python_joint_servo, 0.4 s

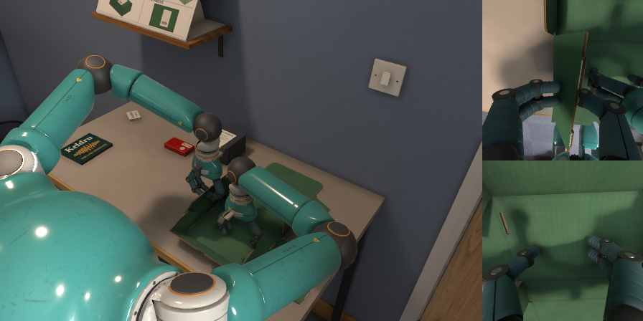R joints 93 38 -70 97 76 -88 -12, 475 -24 19, 1 1 -100, -1 100 1, 72, tips 0 -45 145, 12 45 147, -12 45 147. L joints 122 53 -98 105 -81 73 -15, 477 95 100, 1 6 -100, 0 -100 -6, 2, tips 0 7 129, 12 -11 129, -12 -11 128. Torso joints 405. Base. Camera -147 -479 871, 64 47 -61, 60 -80 2
right.servo_j([1.631, 0.658, -1.229, 1.685, 1.324, -1.531, -0.217])
right.gripper.move(0.072)
right.move_thumb(0.000, -0.045, 0.145)
right.move_index(0.012, 0.045, 0.147)
right.move_middle(-0.012, 0.045, 0.147)
left.servo_j([2.131, 0.920, -1.713, 1.832, -1.406, 1.276, -0.266])
left.gripper.move(0.002)
left.move_thumb(0.000, 0.007, 0.129)
left.move_index(0.012, -0.011, 0.129)
left.move_middle(-0.012, -0.011, 0.128)
torso.move(0.405)
base.move(0.000, 0.000, 0.000)

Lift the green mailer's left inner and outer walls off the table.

right.servo_j([1.622, 0.650, -1.245, 1.678, 1.309, -1.526, -0.218])
right.gripper.move(0.074)
right.move_thumb(0.000, -0.044, 0.146)
right.move_index(0.012, 0.048, 0.148)
right.move_middle(-0.012, 0.044, 0.147)
left.servo_j([2.030, 1.134, -1.657, 1.906, -1.372, 1.132, -0.437])
left.gripper.move(0.007)
left.move_thumb(0.000, 0.011, 0.129)
left.move_index(0.012, -0.014, 0.129)
left.move_middle(-0.012, -0.014, 0.128)
